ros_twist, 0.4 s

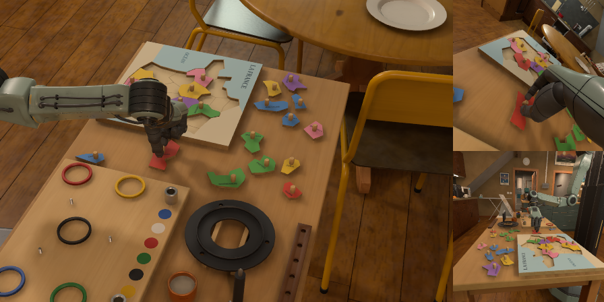R 506 101 31, 0 0 -100, 18 98 0, 7, tips 19 37 148, 21 74 150, 8 52 89, -14 48 80. Base. Camera 690 -954 1019, -2 73 -68, 100 7 4

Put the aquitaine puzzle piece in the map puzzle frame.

twist: {linear: {x: 0.001, y: -0.001, z: -0.005}, angular: {x: 0.00, y: 0.00, z: 0.00}}
gripper: {position: 0.000}
thumb: {thumb_x: 0.000, thumb_y: 0.012, thumb_z: 0.000}
index: {index_x: 0.003, index_y: -0.016, index_z: 0.001}
middle: {middle_x: 0.000, middle_y: 0.000, middle_z: 0.000}
ring: {ring_x: 0.000, ring_y: 0.000, ring_z: 0.000}
cmd_vel: {linear: {x: 0.000, y: 0.000}, angular: {z: 0.000}}
